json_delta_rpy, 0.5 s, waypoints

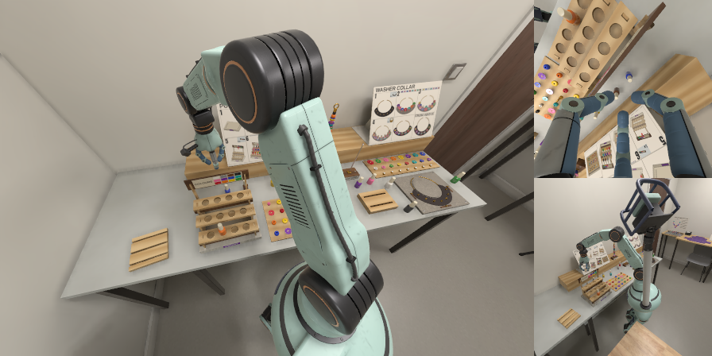R 529 -36 1081, 3 -1 -100, 95 -32 3, 29, tips 0 -23 147, 19 11 146, -19 11 147. Base. Head -43 49. Camera 27 157 1557, 48 -45 -75, -68 -73 0

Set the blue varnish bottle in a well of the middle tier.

{"arm": {"position": {"x": 42.7, "y": -35.4, "z": -117.4}, "rotation": {"roll": 0.6, "pitch": 1.3, "yaw": -10.6}, "thumb": {"thumb_x": 0.0, "thumb_y": -0.1, "thumb_z": 0.1}, "index": {"index_x": 0.3, "index_y": 0.2, "index_z": 0.1}, "middle": {"middle_x": -0.2, "middle_y": 0.2, "middle_z": 0.1}}, "base": {"forward": 0.0, "left": -0.1, "turn_left": 0.0}, "head": {"pan": 0.1, "tilt": 0.0}}
